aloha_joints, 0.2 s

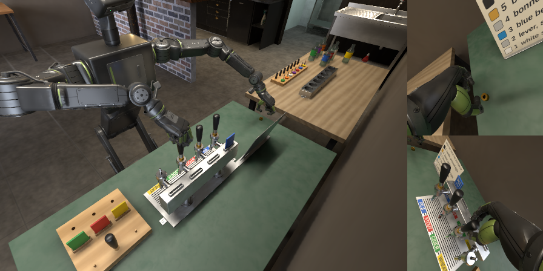R joints 116 35 -110 109 -95 49 -138, 490 -52 1069, 0 0 -100, 80 59 0, 24, tips 15 29 124, 24 70 125, 6 66 126, -10 40 66, -21 39 60. L joints 75 76 -101 65 99 -28 -2, 493 609 852, 0 -1 -100, -98 -21 0, 19, tips 17 -23 106, 17 -70 108, 6 -43 74, -10 -40 66, -22 -39 60. Torso joints 439. Base. Camera 903 -372 1590, -49 54 -69, 72 70 3
[1.301, 1.335, -1.757, 1.136, 1.735, -0.488, -0.027, 0.19, 0.017, -0.023, 0.106, 0.017, -0.070, 0.108, 0.006, -0.043, 0.074, -0.010, -0.040, 0.066, -0.022, -0.039, 0.060, 2.032, 0.619, -1.921, 1.899, -1.667, 0.863, -2.401, 0.25, 0.015, 0.029, 0.124, 0.024, 0.070, 0.125, 0.006, 0.066, 0.126, -0.010, 0.040, 0.066, -0.021, 0.039, 0.060, 0.439, 0.000, 0.000, 0.000]

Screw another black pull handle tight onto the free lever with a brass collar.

[1.299, 1.337, -1.756, 1.136, 1.738, -0.487, -0.030, 0.19, 0.017, -0.024, 0.106, 0.017, -0.070, 0.108, 0.006, -0.043, 0.074, -0.010, -0.040, 0.066, -0.021, -0.039, 0.059, 2.015, 0.632, -1.906, 1.881, -1.609, 0.837, -2.524, 0.21, 0.015, 0.032, 0.124, 0.023, 0.069, 0.125, 0.006, 0.065, 0.125, -0.010, 0.040, 0.066, -0.021, 0.039, 0.060, 0.439, 0.000, 0.000, 0.000]
